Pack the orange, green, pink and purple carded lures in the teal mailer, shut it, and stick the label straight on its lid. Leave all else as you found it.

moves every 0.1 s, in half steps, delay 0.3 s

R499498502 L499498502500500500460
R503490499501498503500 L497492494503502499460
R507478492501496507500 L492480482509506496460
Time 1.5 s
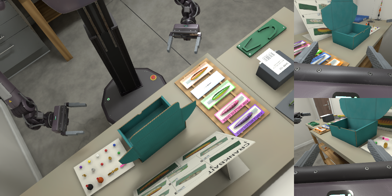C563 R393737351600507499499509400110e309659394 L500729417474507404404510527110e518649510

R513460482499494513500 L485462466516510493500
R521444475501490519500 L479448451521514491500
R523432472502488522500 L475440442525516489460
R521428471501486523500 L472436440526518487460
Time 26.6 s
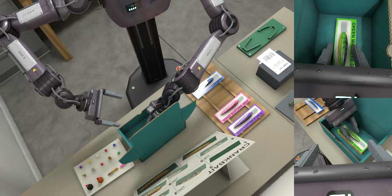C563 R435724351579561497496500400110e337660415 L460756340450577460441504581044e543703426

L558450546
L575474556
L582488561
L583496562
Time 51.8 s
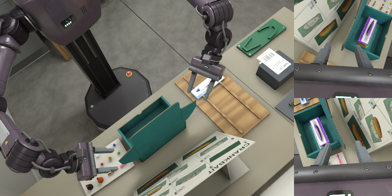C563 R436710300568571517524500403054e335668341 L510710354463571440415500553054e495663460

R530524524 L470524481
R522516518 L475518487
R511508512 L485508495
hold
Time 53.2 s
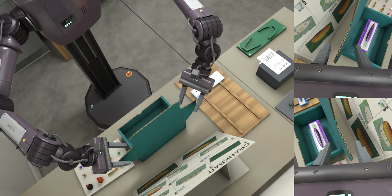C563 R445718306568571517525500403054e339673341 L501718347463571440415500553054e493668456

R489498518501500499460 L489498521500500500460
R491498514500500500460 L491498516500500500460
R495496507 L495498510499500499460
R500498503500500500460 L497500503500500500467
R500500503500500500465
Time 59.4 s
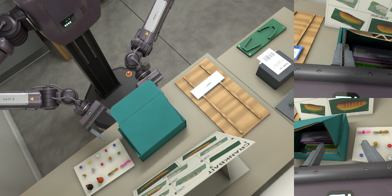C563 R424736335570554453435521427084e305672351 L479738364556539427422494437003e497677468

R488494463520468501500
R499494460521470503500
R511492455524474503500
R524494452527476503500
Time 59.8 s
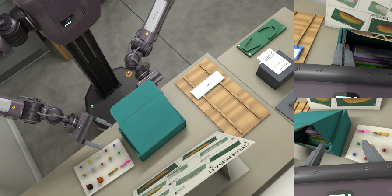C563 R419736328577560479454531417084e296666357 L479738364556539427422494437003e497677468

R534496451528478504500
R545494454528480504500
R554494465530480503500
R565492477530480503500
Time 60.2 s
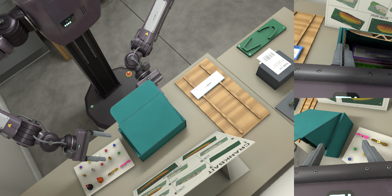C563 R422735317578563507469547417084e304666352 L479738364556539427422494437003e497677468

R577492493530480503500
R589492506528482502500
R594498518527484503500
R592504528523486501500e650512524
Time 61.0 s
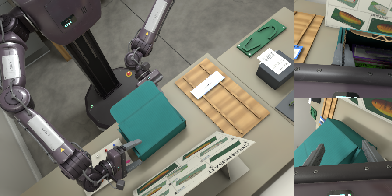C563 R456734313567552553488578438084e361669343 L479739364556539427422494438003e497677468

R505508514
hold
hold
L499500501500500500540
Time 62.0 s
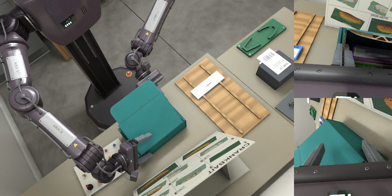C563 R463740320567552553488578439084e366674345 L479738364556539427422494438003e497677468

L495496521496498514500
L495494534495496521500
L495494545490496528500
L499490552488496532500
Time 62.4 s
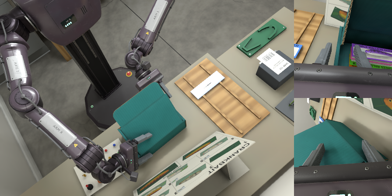C563 R463740320567552553488578439084e366674345 L479739364554540426422491438054e497678470

L504480553490496533500
L521458554491496535500
L536438549490496533500
L525422528491496532500
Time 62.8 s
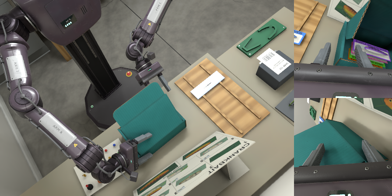C563 R463740320567552553488578439084e366674345 L478737373548546425428472436054e499681484

L505412506492498534500e503468519
L491406490492498534500e509466486
L480402478492498534500
L473402473494498535500
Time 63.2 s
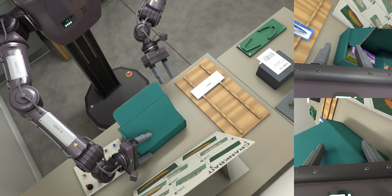C563 R463740320567552553488578439084e366674345 L483724383537551423440450438054e498679506

L470406473494496535500
L466424474491496535500
L463442471491494535500
L459462467491494535500
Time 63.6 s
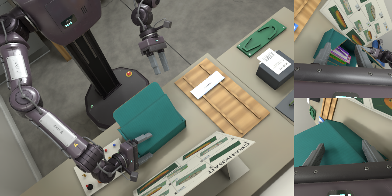C563 R463740320567552553488578439084e366674345 L480703378524555420457432441054e500672501

L455478465491494535500
L455492465491492535500
L454504466491492535500
L451514466492490534500e495522464
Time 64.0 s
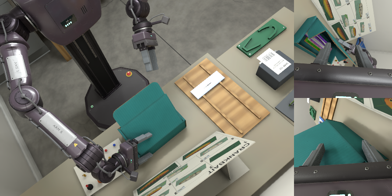C563 R463740320567552553488578439084e366674345 L473690372514555417476421444054e501669491

L451516466491490532500
L451518466491492532500
L455520468491492532500
L465514475493492525500
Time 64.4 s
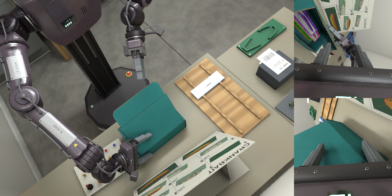C563 R463740320567552553488578439084e366674345 L462690363504551414506414449054e501673483

L477508486496494517500
L488502495497498508500
hold
hold
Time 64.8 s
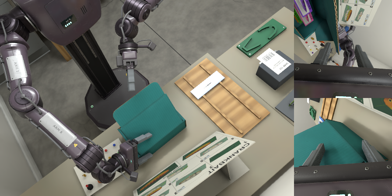C563 R463740320567552553488578439084e366674345 L452695356498546411529415455054e498680477

hold
hold
hold
L499498501
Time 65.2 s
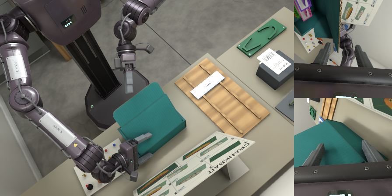C563 R463740320567552553488578439084e366674345 L451695355498545411532416457054e498682476

L499498499
hold
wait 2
R498496507 L495514494
R498494507 L491532481499500499500
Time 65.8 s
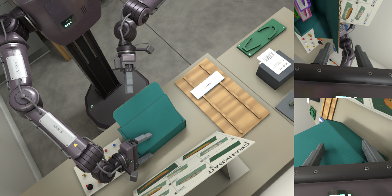C563 R463740320567552553488578439084e366674345 L451695354498545411532416457054e497682476

R498494507 L489542467
L488542460
R498496507499500499500 L489538464
R498494507 L494528473
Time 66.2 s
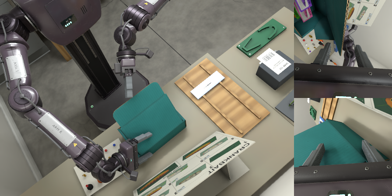C563 R463740321567552553488578439084e366674344 L450700351498545411532416457054e497684474

L496514487
hold
hold
hold
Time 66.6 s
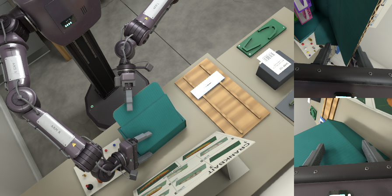C563 R463739321567552553489578438084e364673344 L448708343498545411532416457054e493688469

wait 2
L494504508500500500460e501494499
L491508514501500499460e501498501
L494504511499498499460e499502501
hold
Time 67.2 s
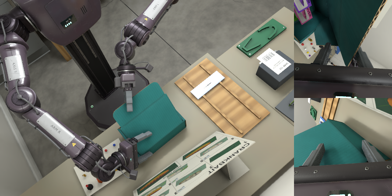C563 R463739321567552553489578438084e364673344 L448708343498545411532416457054e493689469

L500500503500500500500
L500500503500502500460
L500498503500500500500
L500500503
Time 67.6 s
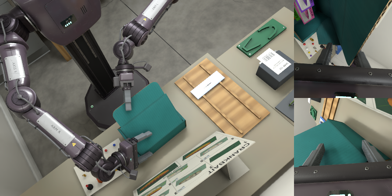C563 R463739321567552553489578438084e365673344 L447709344499544410532415458040e493688469

L500498503500500500500
hold
hold
hold
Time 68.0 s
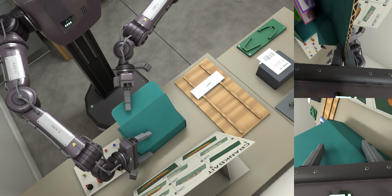C563 R463739321567552553489578438084e365673344 L447710344499545411532416457003e493688469

hold
hold
L501494501
hold
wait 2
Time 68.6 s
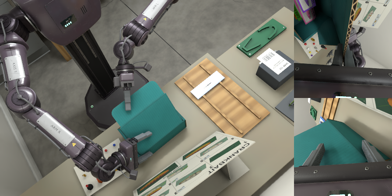C563 R463739321567552553489578438084e365673344 L447709344498546411532416456002e493688469

L499498501492500494505
L497500503485500489500
L498504504480500486500
L498506504474500483500
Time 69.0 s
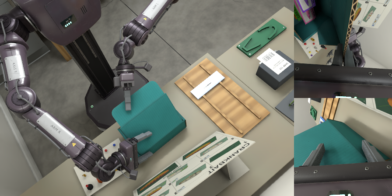C563 R463739321567552553489578438084e365673344 L447709344498545411532416457002e494688469

L498506504471500480500
L500506503469500480500
L500506503467500478500
L500506503467500478500
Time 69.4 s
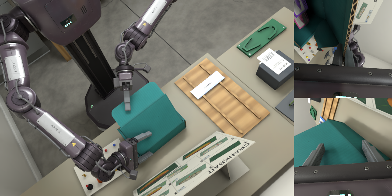C563 R463739321567552553489578438084e365673344 L446711345503531405521407470002e494690473

L501506501469500480500
L501506501470500479500
L503506500470500479500
L503508500469500480500
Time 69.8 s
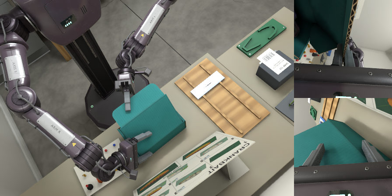C563 R463739321567552553489578438084e365673344 L446713345505508400506400492002e492695473

L503508500469498480500e474526475
L503508500471498480500
L503506497473498481500
L503506497474500483500
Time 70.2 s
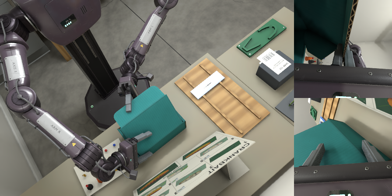C563 R463739321567552553489578438084e365673344 L446715345505488401491401512002e487701471

L503506500480500486500
L501504501486500491500
hold
hold
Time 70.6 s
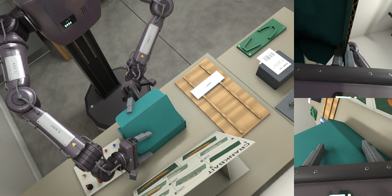C563 R463739321567552553489578438084e365673344 L447717344501465406475409534002e481707466

hold
L501500501501498501540
L503500500503498503540
L503502500505500503540
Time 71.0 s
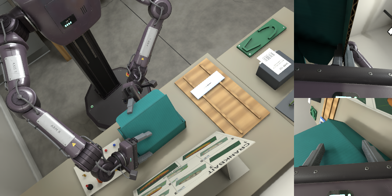C563 R463739321567552553489578438084e365673344 L447718344500461408473411537002e479708464

L503506500507500505540
R500498506 L504508499508498506538
L503508500511498509500
R500496506501500501500 L501510499516500512500
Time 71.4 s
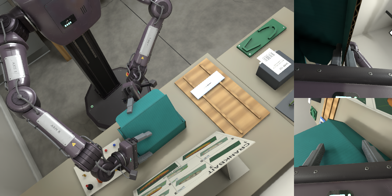C563 R463739321567552553489578438084e365673344 L447718344501464407474410535014e480708465

L501514499522500515500
R500496506500498500500 L501514501523500517500
R498496507499498499500 L498514504524500518500e519480510
R498498507497498497500 L498520507529500520500
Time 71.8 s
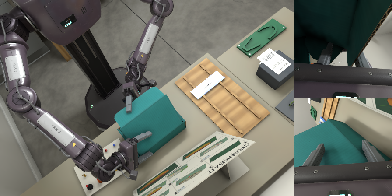C563 R463739321567552553488578439085e365673344 L448721343504474403482405525045e481707466

R498498507497498497500 L498522507530500521500
R498498507497496497500 L497520508530500521500
R498498507496496496500 L497520508530500521500
R498500507496496496500 L497520508533500522500
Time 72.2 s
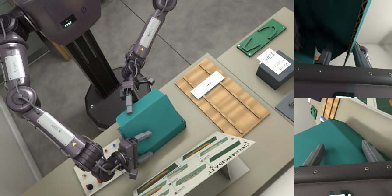C563 R463739321567552553490577437085e365673344 L447724344506494400496400506046e485704469

R497500508496496496500 L497520508533500522500
R497500508495494497500 L497520508530500521500
R497500508493494495500 L495522510530500521500e511482501
R495502510491492492500 L494526511533500522500
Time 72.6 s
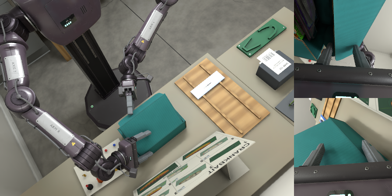C563 R463739322567551553495575434085e364673344 L446727346505517402512402484045e489700473

R494502511491490490500 L492528512533500522500
R494504511488488489500 L491534514530500521500
R492510512484488488500 L492536515529498520500
R491512514481486485500 L492542518523498517500
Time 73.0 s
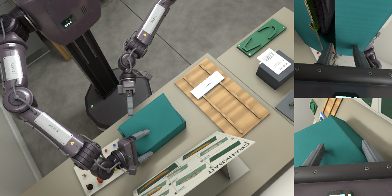C563 R462739322567552553502570429085e362673343 L444731348500539408527411463045e491697475

R491512514478482485500 L491544516515500511500
R491516514478482485500 L491544516508500506500
R492516512478482485500 L491538516
R492520512478482485500 L494526514
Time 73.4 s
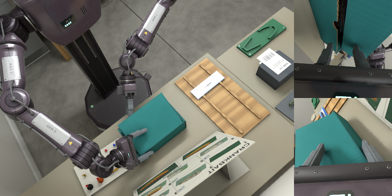C563 R461740324568551553517560422085e359673342 L441739352494554416538423448045e491698474

R491522511477482483500 L495510512
R492522509480486486500 L493496522
R494520508484490491500 L495488534
R496510504490494495500 L502486536e511486525
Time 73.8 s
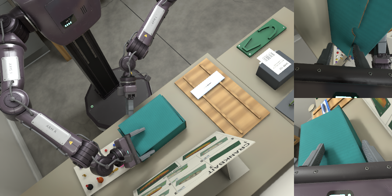C563 R460742326568550554534543417085e358672342 L439747355494556417539425446045e489700476

R496508504495496497500 L508490533e512484522
R497508503496498498500 L511492530
R497510503 L510492526
R497506503497500500500 L506494516
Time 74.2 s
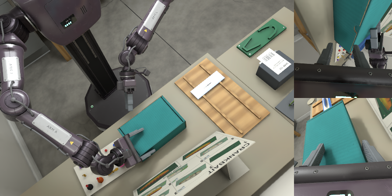C563 R459745327567551554542533416085e357673342 L439744362494556417540425446045e491699481

R497506503
hold
hold
hold
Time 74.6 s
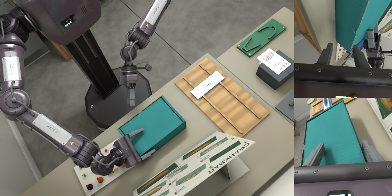C563 R459746327567551554543532416084e357674342 L441743366494556417540425446045e493697486

L499500501
L499502501
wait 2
L499498501
hold
